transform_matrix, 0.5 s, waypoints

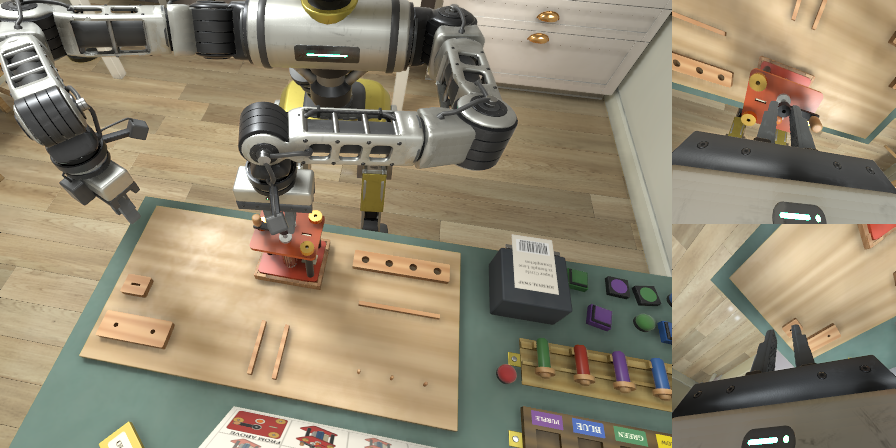R 402 -322 184, 1 0 -100, 50 87 0, 22. L 407 -54 177, 0 -1 -100, -1 -100 1, 18. Base. Camera 758 60 742, -53 -4 -84, -7 100 0
right matrix: -0.866 0.499 0.007 0.402 0.499 0.866 -0.001 -0.322 -0.006 0.003 -1.000 0.184; gripper: 0.022
left matrix: 1.000 -0.008 0.005 0.407 -0.008 -1.000 -0.007 -0.054 0.005 0.007 -1.000 0.177; gripper: 0.018
base: 0.000 0.000 0.000

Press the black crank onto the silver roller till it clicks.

right matrix: -0.866 0.499 0.005 0.402 0.499 0.866 0.000 -0.322 -0.004 0.003 -1.000 0.184
left matrix: 1.000 -0.008 0.005 0.408 -0.008 -1.000 -0.007 -0.054 0.005 0.007 -1.000 0.162; gripper: 0.007
